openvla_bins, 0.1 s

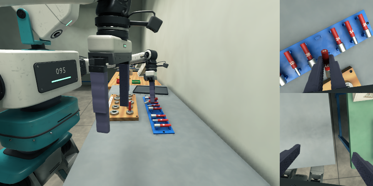R -58 45 338, -2 96 29, -19 28 -94, 128. L 76 42 819, 5 100 7, -24 8 -97, 14. Base. Camera 367, 2 -96 -29

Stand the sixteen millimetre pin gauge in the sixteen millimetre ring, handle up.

128 128 128 128 128 128 255 122 126 130 122 138 119 15 128 128 128
